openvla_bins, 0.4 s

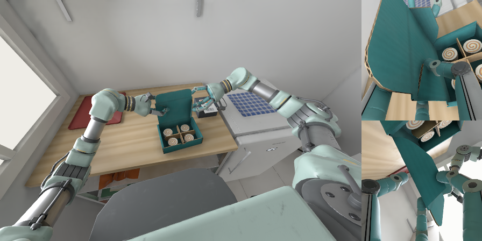R 60 -81 586, -87 44 22, -28 -8 -96, 53, tips 0 -34 147, 31 18 147, -29 17 147. L -69 -60 569, 81 3 58, 40 69 -60, 1, tips 0 12 143, 5 -2 142, -8 -2 142. Base. Head -15 48. Camera 1399, 0 -67 -75

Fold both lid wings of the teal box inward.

132 124 131 127 119 118 68 128 128 128 127 128 128 128 128 128 128 128 128 128 128 128 1 128 129 129 128 128 128 128 128 128 128 128 128 128 128
